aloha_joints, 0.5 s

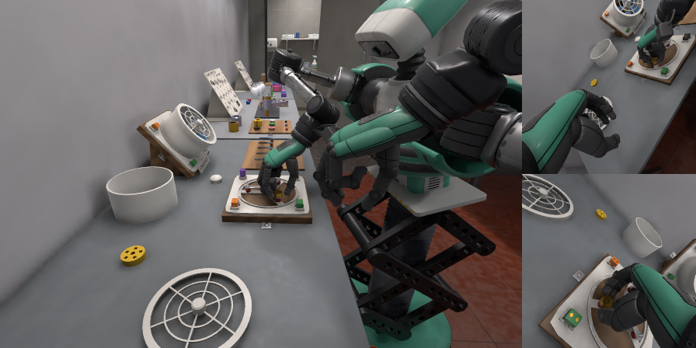R joints 121 13 -102 117 67 -84 106, 419 82 907, 0 0 -100, 100 3 0, 26, tips 15 26 125, 24 67 125, 6 67 125, -10 41 66, -21 39 60. L joints 109 108 -67 125 116 -80 -13, 366 358 1048, 0 -1 -100, -82 58 0, 24, tips 15 -27 124, 24 -67 125, 6 -66 125, -10 -41 66, -21 -39 60. Torso joints 179. Camera 523 656 1237, -9 -90 -43, -99 11 -1
[1.909, 1.877, -1.169, 2.180, 2.020, -1.391, -0.231, 0.25, 0.015, -0.027, 0.124, 0.024, -0.067, 0.125, 0.006, -0.066, 0.125, -0.010, -0.041, 0.066, -0.021, -0.039, 0.060, 2.104, 0.222, -1.773, 2.043, 1.162, -1.461, 1.856, 0.27, 0.015, 0.026, 0.125, 0.024, 0.067, 0.125, 0.006, 0.067, 0.125, -0.010, 0.041, 0.066, -0.021, 0.039, 0.060, 0.179]

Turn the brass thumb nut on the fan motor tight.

[1.906, 1.880, -1.174, 2.182, 2.019, -1.385, -0.234, 0.25, 0.015, -0.027, 0.124, 0.024, -0.067, 0.125, 0.006, -0.067, 0.125, -0.010, -0.041, 0.066, -0.021, -0.039, 0.060, 2.063, 0.508, -1.811, 2.070, 1.331, -0.825, 0.716, 0.27, 0.014, 0.026, 0.125, 0.024, 0.067, 0.125, 0.006, 0.067, 0.125, -0.010, 0.041, 0.065, -0.021, 0.039, 0.060, 0.180]
